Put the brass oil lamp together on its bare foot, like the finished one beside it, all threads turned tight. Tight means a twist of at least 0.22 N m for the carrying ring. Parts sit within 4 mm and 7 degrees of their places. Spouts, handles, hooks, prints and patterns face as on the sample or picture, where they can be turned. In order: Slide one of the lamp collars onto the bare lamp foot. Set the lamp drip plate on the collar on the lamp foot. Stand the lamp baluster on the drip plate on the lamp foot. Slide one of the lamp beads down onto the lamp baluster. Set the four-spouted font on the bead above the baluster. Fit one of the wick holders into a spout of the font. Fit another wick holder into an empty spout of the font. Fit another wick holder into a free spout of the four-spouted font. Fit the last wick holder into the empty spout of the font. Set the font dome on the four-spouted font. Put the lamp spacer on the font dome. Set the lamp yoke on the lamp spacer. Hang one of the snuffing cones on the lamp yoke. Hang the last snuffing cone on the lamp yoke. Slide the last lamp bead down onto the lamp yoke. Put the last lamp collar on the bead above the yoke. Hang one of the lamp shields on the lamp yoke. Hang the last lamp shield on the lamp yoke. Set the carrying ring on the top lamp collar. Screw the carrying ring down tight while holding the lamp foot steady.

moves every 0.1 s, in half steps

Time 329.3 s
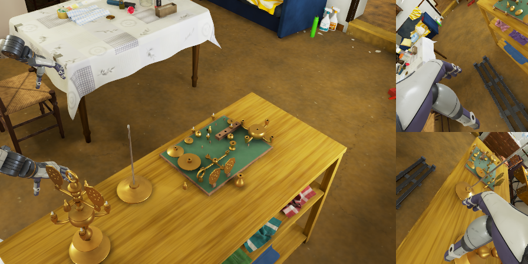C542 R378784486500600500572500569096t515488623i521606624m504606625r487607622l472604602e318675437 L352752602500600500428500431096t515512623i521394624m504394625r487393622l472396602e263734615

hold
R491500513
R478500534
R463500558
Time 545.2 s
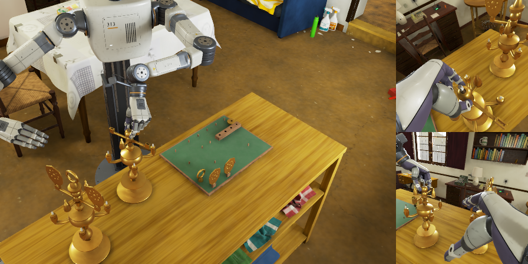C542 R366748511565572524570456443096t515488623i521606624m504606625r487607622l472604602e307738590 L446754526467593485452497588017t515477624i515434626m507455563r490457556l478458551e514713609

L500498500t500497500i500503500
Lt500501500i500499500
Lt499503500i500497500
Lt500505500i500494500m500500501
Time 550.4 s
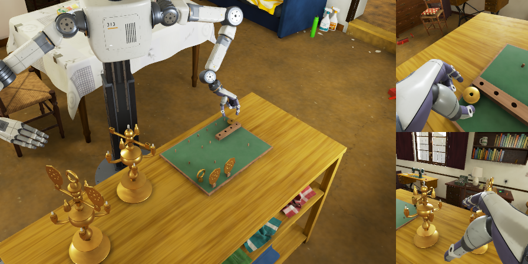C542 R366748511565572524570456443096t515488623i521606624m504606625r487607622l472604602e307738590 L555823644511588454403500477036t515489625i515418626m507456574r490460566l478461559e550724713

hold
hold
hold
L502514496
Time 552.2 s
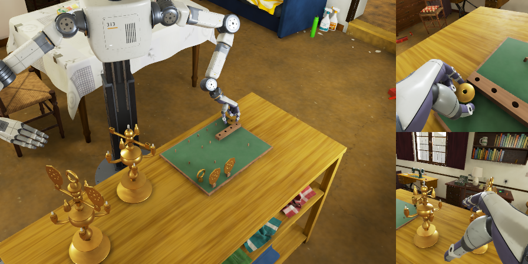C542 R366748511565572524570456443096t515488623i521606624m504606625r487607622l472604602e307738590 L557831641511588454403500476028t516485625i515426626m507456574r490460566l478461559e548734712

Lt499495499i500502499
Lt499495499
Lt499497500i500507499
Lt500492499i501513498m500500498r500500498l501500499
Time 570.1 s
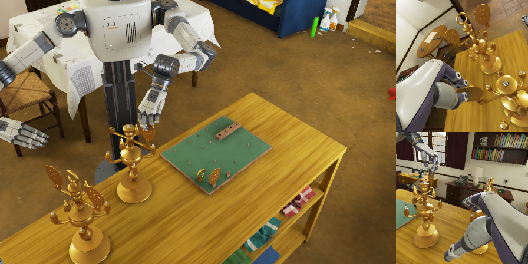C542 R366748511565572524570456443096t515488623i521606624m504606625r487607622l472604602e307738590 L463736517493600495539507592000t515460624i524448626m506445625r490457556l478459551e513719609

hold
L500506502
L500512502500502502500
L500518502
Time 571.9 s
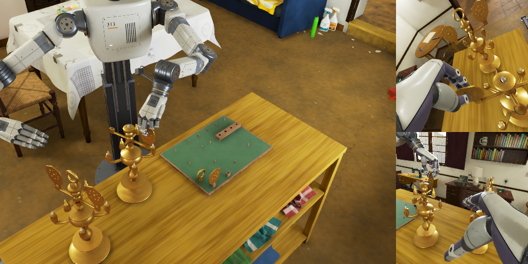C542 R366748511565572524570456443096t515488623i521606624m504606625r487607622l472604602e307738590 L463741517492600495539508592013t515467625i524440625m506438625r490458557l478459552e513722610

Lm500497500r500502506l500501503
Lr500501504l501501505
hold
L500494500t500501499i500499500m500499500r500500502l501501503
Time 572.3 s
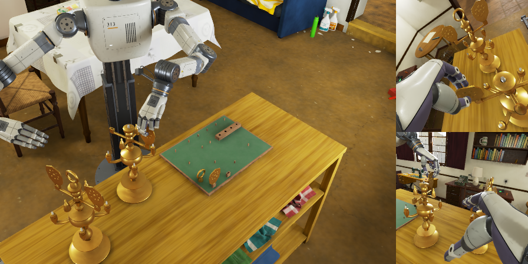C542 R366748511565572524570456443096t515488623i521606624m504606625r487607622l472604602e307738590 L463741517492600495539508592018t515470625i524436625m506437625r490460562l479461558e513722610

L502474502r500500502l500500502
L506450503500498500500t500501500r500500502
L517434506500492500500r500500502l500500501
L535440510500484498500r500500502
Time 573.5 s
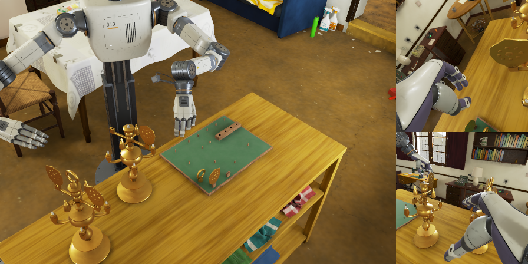C542 R366748511565572524570456443096t515488623i521606624m504606625r487607622l472604602e307738590 L494750524497600494487505599020t515471624i524436625m506436625r490460566l478461560e528726622

L571588514502464498500e521536532
L569586514500464498500
L569586514500464498500
L569588516502464498500
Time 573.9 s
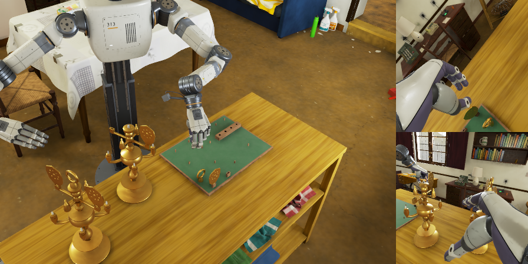C542 R366748511565572524570456443096t515488623i521606624m504606625r487607622l472604602e307738590 L508768527499600495463505593020t515471624i524436625m506436625r490460566l478461560e532733628

L571588516502464498500
L571586516502464498500
L571588514502464498500
L567588513500466498500e495528511
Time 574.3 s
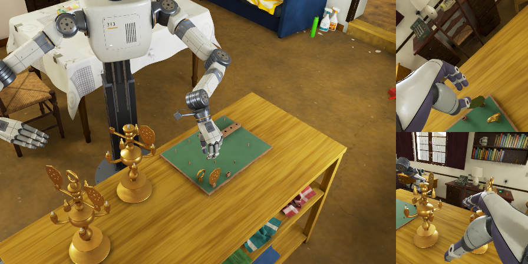C542 R366748511565572524570456443096t515488623i521606624m504606625r487607622l472604602e307738590 L522785530501600497442503581020t515471624i524436625m506436625r490460566l478461560e532741632

L557588510500470498500e491526509
L545582509500478498500e489524505
L526566505500486500500
L512546501
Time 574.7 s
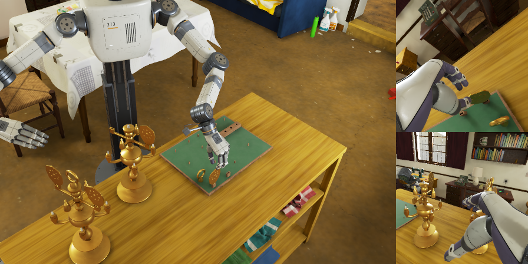C542 R366748511565573524570456443096t515488623i521606624m504606625r487607622l472604602e307738590 L530800532502600497431504572020t515471624i524436625m506436625r490460566l478461560e530745633

L502522498
hold
hold
hold
L498514500500500498500
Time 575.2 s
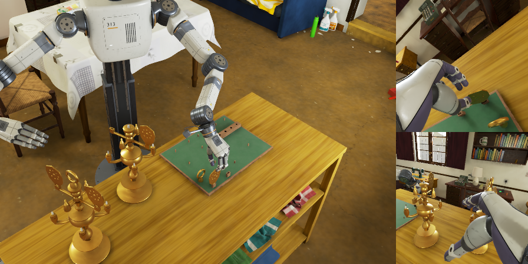C542 R366748511565572524570456443096t515488623i521606624m504606625r487607622l472604602e307738590 L530802532502600497431504572020t515471624i524436625m506436625r490460566l478461560e529747633

L498530502
L496540502
L500536500500500498500
L500532500
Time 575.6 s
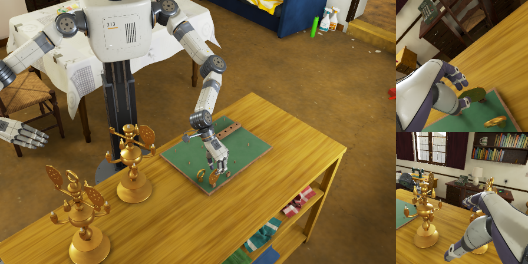C542 R366748511565572524570456443096t515488623i521606624m504606625r487607622l472604602e307738590 L530808532503600497431505572020t515471624i524436625m506436625r490460566l478461560e527749633

L500526500
L500516500
hold
hold
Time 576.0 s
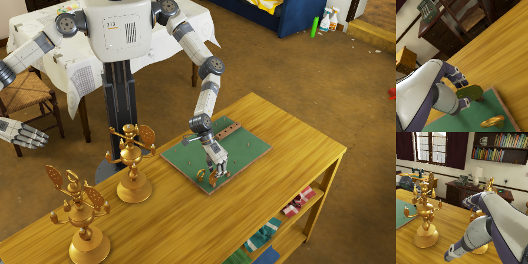C542 R366748511565572524570456443096t515488623i521606624m504606625r487607622l472604602e307738590 L530812532504600497431505572020t515471624i524436625m506436625r490460566l478461560e525751633

hold
Lt500495500i500504500m500504500
hold
Lt500495500i500504500m500504500
Lt500495500i500504500m500505500
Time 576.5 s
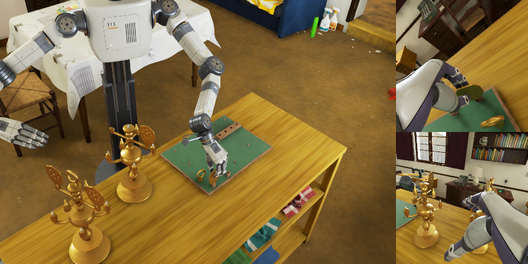C542 R366748511565572524570456443096t515488623i521606624m504606625r487607622l472604602e307738590 L530812532504600497431505572010t515466624i524440625m506440625r490460566l478461560e525751633

Lt500495500i500504500
Lt500495500i500504500m500505500
Lt500495500i500504500m500505500
Lt500495500i500504500m500505500
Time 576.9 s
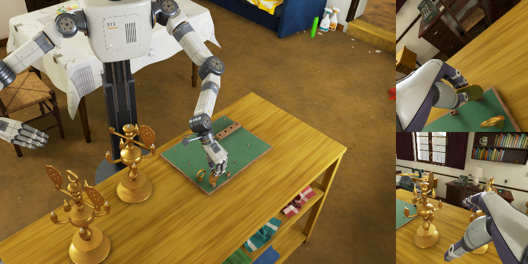C542 R366748511565572524570456443096t515488623i521606624m504606625r487607622l472604602e307738590 L530812532504600497431505572001t515461625i524445625m507446626r490460566l478461560e525750633

L500492500t500500499i500505500m500499500
L500476500t500495498i499501499m500502499
L498450500500502500500t501490497i499502499m499504498r500499498l501500498
L492424501500504500500t502486495i499503498m499507496r500500497e526470505
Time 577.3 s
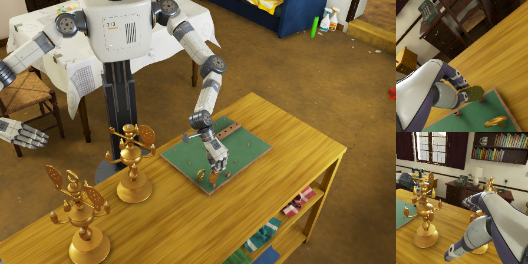C542 R366748511565572524570456443096t515488623i521606624m504606625r487607622l472604602e307738590 L530805532504600497431505573000t515459625i524445626m506446626r490460565l479461559e527749633

L473412507500510500500i499505498m499507497r500500497l501500497
L446414514500520500500t501488496r500500497
L421424519500528500500r500500497l501500498
L411428522498532500500r500500497l500500498
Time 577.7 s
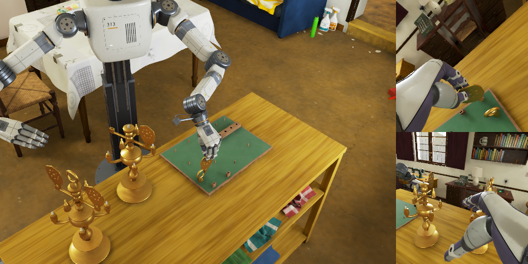C542 R366748511565572524570456443096t515488623i521606624m504606625r487607622l472604602e307738590 L518789535504600496442506581000t515459624i524445625m506446626r490460561l479461556e532744635

L407432522500534502500r500500497l500500498
L407436524500534502500e510480497
L407436522500534500500r500499497l500499498e505478491
L405436522500534500500e502478486
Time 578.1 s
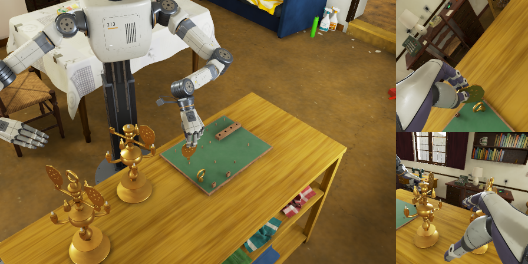C542 R366748511565572524570456443096t515488623i521606624m504606625r487607622l472604602e307738590 L500776539503600494463506593000t515459624i524445625m506446626r490460558l479460553e534741635

L405434522500532500500
L405434524500534502500i499506498r499499499l500499499
L407436524500534502500
L409436522500534500500
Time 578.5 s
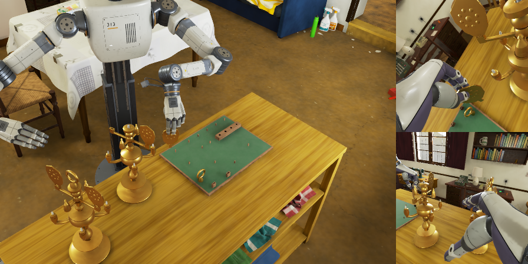C542 R366748511565572524570456443096t515488623i521606624m504606625r487607622l472604602e307738590 L481763544501600494485506599000t515459624i524445625m506446626r490459557l478459552e533737631

L407436522500532500500r500498499l500499499
L407434520500532500500
L406434516500534502500e472466459
L407434508500534500500
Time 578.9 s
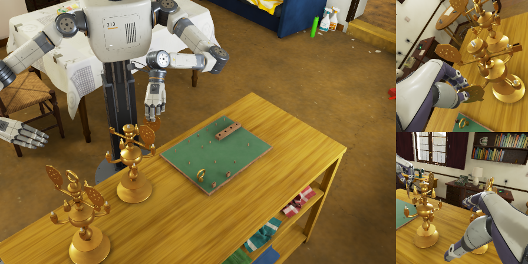C542 R366748511565572524570456443096t515488623i521606624m504606625r487607622l472604602e307738590 L462750547499600493508507599000t515459624i524445625m506446626r490457556l478458551e528732624

L405434500500534500500
L405436489500534500500
L406436478500532502500
L407438468500532502500
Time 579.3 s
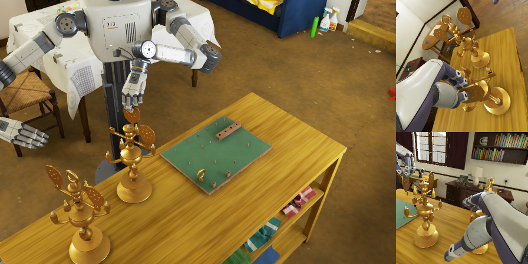C542 R366748511565573524570456443096t515488623i521606624m504606625r487607622l472604602e307738590 L443738545498600494530507595000t515459624i524445625m506446626r490457556l478458551e518725614

L412444462500530502500
L416458461498530500500
L433482466498524500500
L460512479
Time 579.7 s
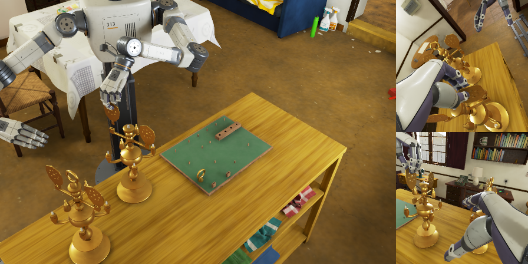C542 R366748511565572524570456443096t515488623i521606624m504606625r487607622l472604602e307738590 L428731537497600494548507588000t515459624i524445625m506446626r490457556l478458551e505718605

L487524492500504502500
L500518500
hold
hold
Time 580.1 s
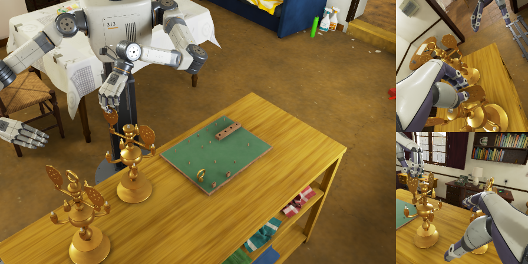C542 R366748511565573524570456443096t515488623i521606624m504606625r487607622l472604602e307738590 L427734537496600494548507587000t515459624i524445625m506446626r490457556l478458551e503720605

hold
hold
hold
L498504500498504496500
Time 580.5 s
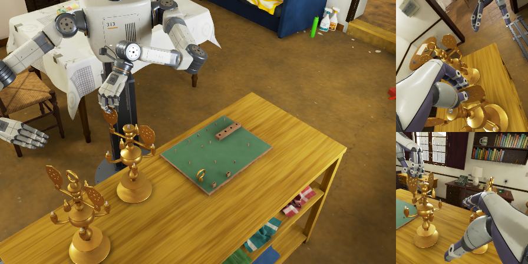C542 R366748511565572524570456443096t515488623i521606624m504606625r487607622l472604602e307738590 L427734537496600494548507587000t515459624i524445625m506446626r490457556l478458551e503720605

L496508500499508494500
L496512500501506494500
L498514500t500489496m500507496
L498516500
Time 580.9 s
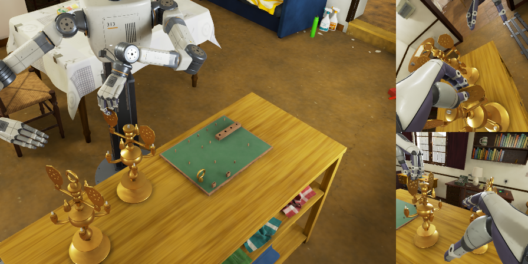C542 R366748511565572524570456443096t515488623i521606624m504606625r487607622l472604602e307738590 L427736537499600494551506586000t515459624i524445625m506446626r490457556l478458551e503721605

L500516500
L500516500e506502503
L500516502
L500510502
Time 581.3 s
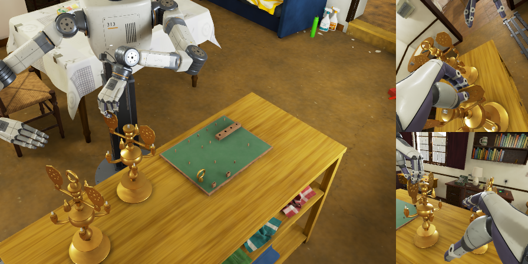C542 R366748511565572524570456443096t515488623i521606624m504606625r487607622l472604602e307738590 L427740537499600494551506586000t515459624i524446625m507446625r490457556l478458551e503722605

L500504500
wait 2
L500500500t500494498i499503499m500503498
Lt500501500i500501500m500501500
Lt500502500i500498500m500498500
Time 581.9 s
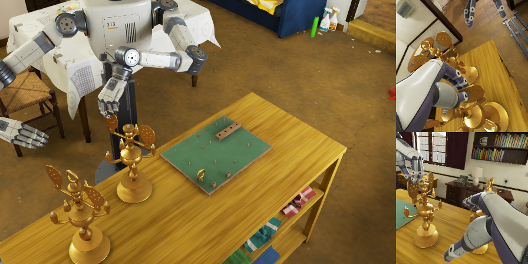C542 R366748511565572524570456443096t515488623i521606624m504606625r487607622l472604602e307738590 L427740537499600494551506586000t515460625i524445625m507446625r490457556l478458551e504722605

Lt500504500i500496500m500496500
Lt500509500i501490500m500490500r500501502l500501501
Li500492500m500492500r500503503l501502505
L500498500t500505500i500496500m500496500r500501505l500501503
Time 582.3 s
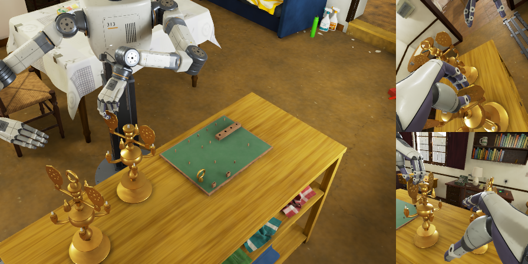C542 R366748511565572524570456443096t515488623i521606624m504606625r487607622l472604602e307738590 L427740537499600494551506586016t515468625i524437625m507437625r490458558l478459553e504722605

Lr500501503l501501505
Lr500500502l501501504
Lr500500502
Lr500500502l500500502
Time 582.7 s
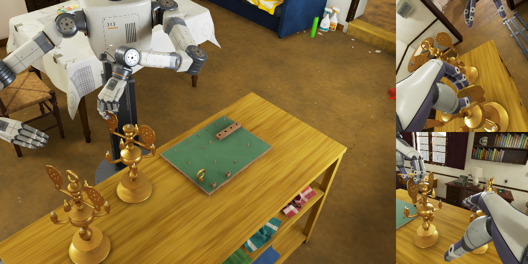C542 R366748511565572524570456443096t515488623i521606624m504606625r487607622l472604602e307738590 L427740537499600494551506586018t515470625i524437625m507437625r490459562l479461558e503722605

Lr500500502
Lr500500502l500500501
Lr500500502
Lr500500502
L500486500t500502500i500498500m500498500
L500464502
L510442503500496500500
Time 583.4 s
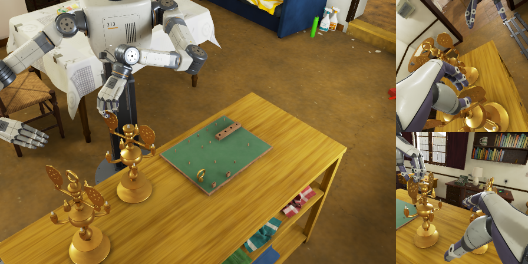C542 R366748511565572524570456443096t515488623i521606624m504606625r487607622l472604602e307738590 L427737537499600494551506586021t515471625i524435625m507436625r490459565l478461559e503720605

L528434505500490500500
L554456506500478500500
L580498505502468500500
L594538502502462502500
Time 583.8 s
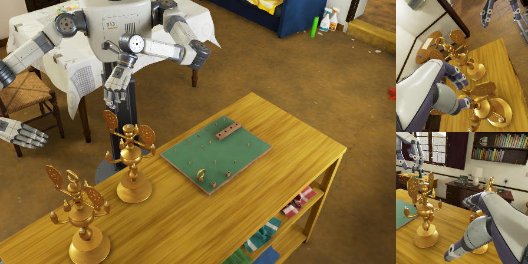C542 R366748511565572524570456443096t515488623i521606624m504606625r487607622l472604602e307738590 L436729538500600494539506592022t515472625i524435625m507435625r490459565l478461559e508716606

L599558501502460502500
L597568501502460500500
L592572502502460500500
L586578503502462500500e546536541
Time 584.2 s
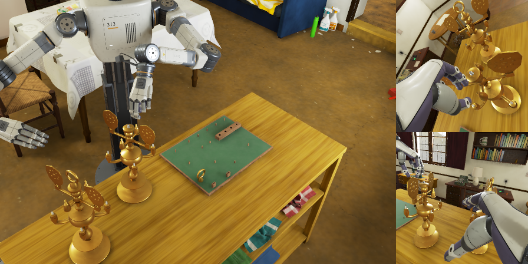C542 R366748511565572524570456443096t515488623i521606624m504606625r487607622l472604602e307738590 L455742538500600495512505599022t515472625i524435625m507435625r490459565l478461559e519724614

L584582503502464500500
L584584501502466500500
L582584501500466500500
L582586501500464500500
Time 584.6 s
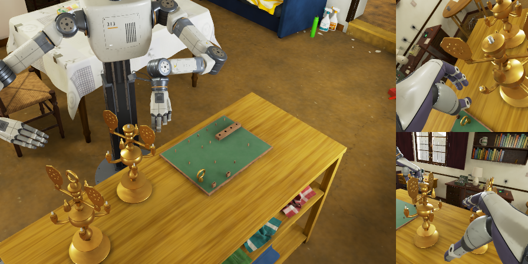C542 R366748511565572524570456443096t515488623i521606624m504606625r487607622l472604602e307738590 L472758539501600496488504599022t515472625i524435625m507435625r490459565l478461559e526732623

L582584501500464500500
L584584501502466500500
L582584503502466500500e516530534
L582586503502466500500e513528530
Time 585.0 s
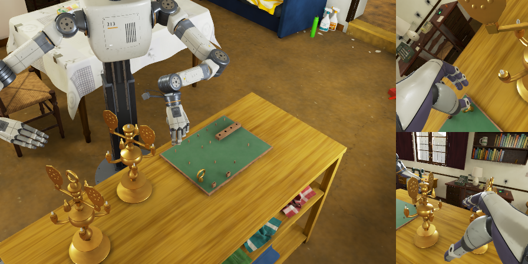C542 R366748511565572524570456443096t515488623i521606624m504606625r487607622l472604602e307738590 L489775540501600497464503593022t515472625i524435625m507435625r490459565l478461559e530740630

L582584501500464500500e509528527
L582584501500464500500e503528525
L582584501500466500500
L576586502502468500500
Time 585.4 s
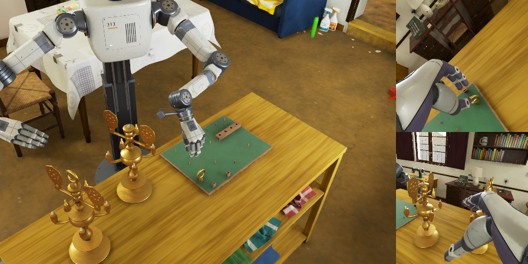C542 R366748511565573524570456443096t515488623i521606624m504606625r487607622l472604602e307738590 L506792540501600498443502582022t515472625i524435625m507435625r490459565l478461559e531745635

L566588501502472500500
L548580501500480500500
L526564499498488500500
L510540499
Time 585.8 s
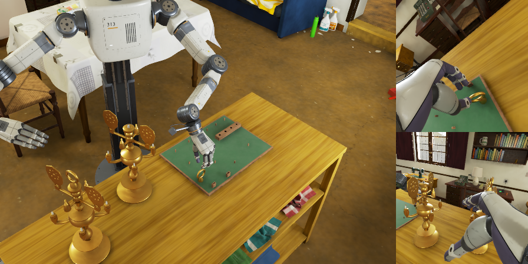C542 R366748511565573524570456443096t515488623i521606624m504606625r487607622l472604602e307738590 L516808540501600499431502572022t515472625i524435625m507435625r490459565l478461559e529751637

L502518500
hold
hold
L500518500
